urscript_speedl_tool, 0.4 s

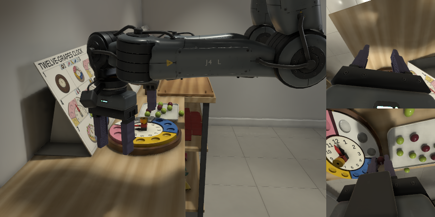R -41 324 969, 0 100 0, 7 0 100, 21. L -107 280 562, 0 100 0, -88 0 47, 59. Base. Camera 403, 0 33 94, 100 0 0

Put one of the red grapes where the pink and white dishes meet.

speedl(in_tool([0.173, -0.195, 0.000, 0.00, 0.00, 0.00]), a=5) # right
rq_move(204) # right
speedl(in_tool([0.000, 0.000, 0.000, 0.00, 0.00, 0.00]), a=5) # left
rq_move(94) # left
set_base([0.000, 0.000, 0.000])
